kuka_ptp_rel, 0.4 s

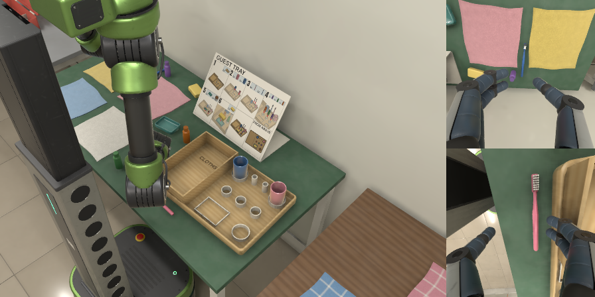R joints -49 -29 99 30 -98 47, 117 -95 60, 0 0 -100, 100 -1 0, 85, tips 0 -52 145, 12 50 147, -12 50 147. L joints 26 26 79 -34 -84 -121, 571 525 282, 0 0 -100, 5 100 0, 40, tips 0 29 146, 12 -28 146, -12 -28 146. Torso joints 817. Base. Camera -362 -972 1312, 49 49 -72, 72 -70 0

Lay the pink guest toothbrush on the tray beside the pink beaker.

R: PTP_REL {A1 0.10, A2 1.77, A3 -5.71, A4 -0.24, A5 3.38, A6 -2.05}
R: GRIP(85.5)
L: GRIP(39.7)
